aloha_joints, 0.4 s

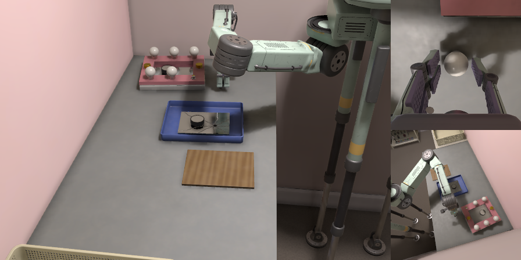R joints -44 104 84 130 -105 -85 -94, 555 -141 40, -1 -1 -100, 13 -99 0, 51. Torso joints 580. Base. Camera 433 1373 860, 12 -81 -57, -99 -14 -2
[-0.768, 1.811, 1.473, 2.277, -1.824, -1.483, -1.637, 0.42, 0.580, 0.000, 0.000, 0.000]

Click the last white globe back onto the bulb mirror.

[-0.765, 1.799, 1.497, 2.285, -1.797, -1.470, -1.644, 0.42, 0.580, 0.000, 0.000, 0.000]
